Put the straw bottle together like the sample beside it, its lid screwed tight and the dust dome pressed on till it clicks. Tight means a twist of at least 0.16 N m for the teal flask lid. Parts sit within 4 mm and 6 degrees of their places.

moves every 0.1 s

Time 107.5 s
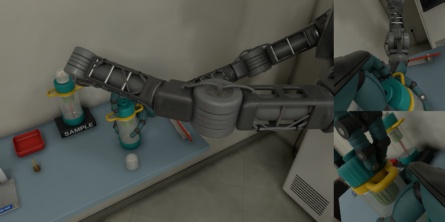C540 R461659422457534417411500546047t516513624i520573624m505576625r488580621e582638495 L463636428501600502437502423054t518495625i525426626m506424625r490457556e522591370

L500501499499503501500
hold
R500500500500500500500 L500500500500500500500
hold
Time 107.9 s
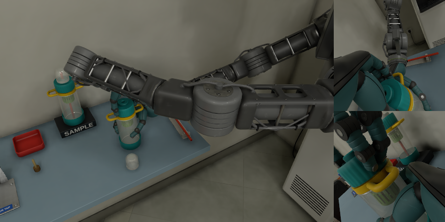C540 R461659422457534417411501546046t516513624i520573624m505576625r488580621e582638495 L464636429501600502436502424054t516495625i525426626m506424625r490457556e522591370

R501500500t496527495i501483496 L500500500
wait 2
Rt497525496i500485497m500492498 Lt497472496i498513497m500515495
Rt498511499i500493499m500496499r500498500 Lt497487499i499506499m500507498
Rt500499500i500501500m500501500r500501500 Lt500501500i500499500m500499500
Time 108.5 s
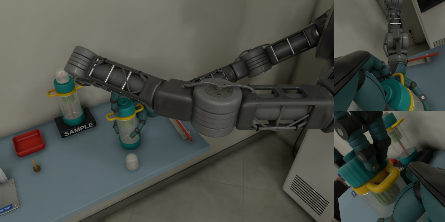C540 R461659422457534417412501547048t516513624i520574624m505576625r488580621e582639495 L464636429501600502436502423056t516495624i525426626m506424625r490457556e522591370

Rt500497500i500502500m500503500r500503500 Lt500502500i500497500m500498500
Rt500496500i500504500m500504500r500504500 Lt499504500i500496500m500496500
Rt499494501i500510501m500509500r500507500 Lt499503500
Ri500511501r500503500
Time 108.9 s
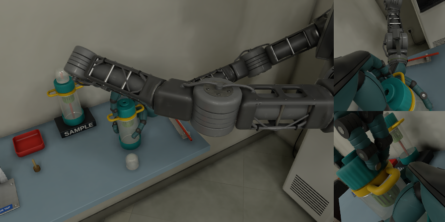C540 R461659422457534417411501546062t515506624i520582625m505584625r487586621e582638495 L464636429501600502435502424064t516500624i525421626m506420625r490457556e522591370

Ri500506500m500504500 Lt500498500m500499500
Rt500499500i500503500m499503500r500502500 Lt500494500
Rt500488500i500514500m499514500r500511500
R501500501t500484499i501520499m500520500r500520500
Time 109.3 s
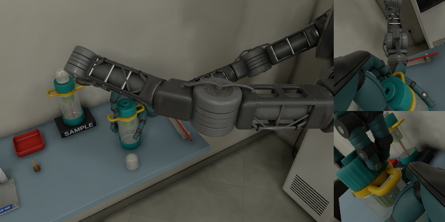C540 R461659422457534417411500546083t515498625i521596626m504595626r487594622e582638496 L464636429501600502435502424060t516495624i525420626m506419625r490457556e522591370

R501500502t500486498e499498505
R501500502e498496507
R504496508e499497517
R509492518e502497531
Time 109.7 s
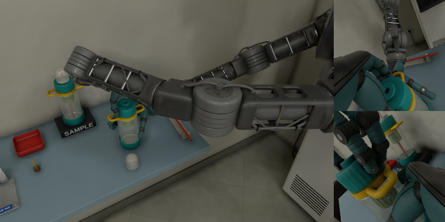C540 R462658425457534417411500546096t515488623i521606624m504606625r487606621e582638499 L463636428501600502435502424060t516495624i525420626m506419625r490457556e522591370

R516488530e506495547
R523484537e512496554
R529480538500500500500e518499555 L500491500t500504501i499486500m500489500r500502504
R534476533500501500500e522500550 L500477500t499498501i499490500m500495500r500503506
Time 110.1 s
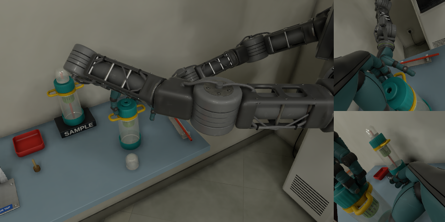C540 R472651440456535417412500547096t515488623i521606624m504606625r487606621e586637520 L464633429501600502435502424069t516497625i525413626m506413626r490458558e522591370

R539472527499502500500e524500545 L505466505500504500500t499497500i499496499r500502506
R541470522499502500500e525500539 L512463512499509500500i499504500r500501505
R543471519500502500500e525499534 L522477522499513500500t500498499r500500504
R544471518500502500500 L531498530499514500500i500502500m500501500
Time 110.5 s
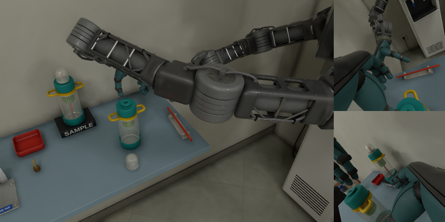C540 R490638450453534419414500550096t515488623i521606624m504606625r487606621e597637538 L470622435501600501425501434063t515492624i524414626m506414626r490460565e522585374

R544470517500502500500 L536515534500513500500t500499500
R544470517500502500500 L537524535500512500500r500500501
R543469517500502500500e523490527 L534528533500510500500e499509505
R542469518500502500500e523487527 L532532531500510500500e499509508
